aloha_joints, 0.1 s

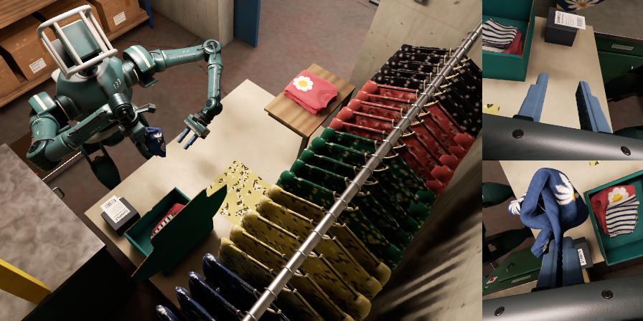R joints 113 18 -76 88 115 -104 -12, 404 -15 432, 0 13 -99, 100 -1 -1, 3. L joints 86 72 -96 114 140 -50 -73, 397 156 237, -1 -85 -53, -100 1 0, 35. Torso joints 425. Base. Camera 1202 -282 1501, -38 38 -84, 67 74 3
[1.504, 1.254, -1.671, 1.984, 2.449, -0.881, -1.270, 0.32, 1.975, 0.319, -1.318, 1.538, 2.003, -1.815, -0.210, 0.03, 0.425, 0.000, 0.000, 0.000]

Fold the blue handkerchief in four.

[1.505, 1.255, -1.671, 1.986, 2.448, -0.880, -1.269, 0.32, 1.974, 0.319, -1.318, 1.540, 2.002, -1.814, -0.208, 0.05, 0.425, 0.000, 0.000, 0.000]
